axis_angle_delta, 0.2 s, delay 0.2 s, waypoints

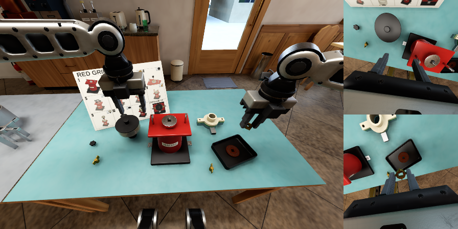R 370 -265 202, 1 0 -100, -2 -100 0, 30. L 407 133 238, 0 -1 -100, 10 -99 1, 64. Base. Head 0 46. Camera 121 0 505, 70 0 -72, 0 -100 0

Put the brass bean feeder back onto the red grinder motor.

right position: 1.2 8.7 4.0; rotation: 0.20 0.14 -0.97 1.3; gripper: 0.0
left position: -0.1 10.2 0.0; rotation: 0.29 0.36 0.89 0.7
base: 0.0 0.0 0.0
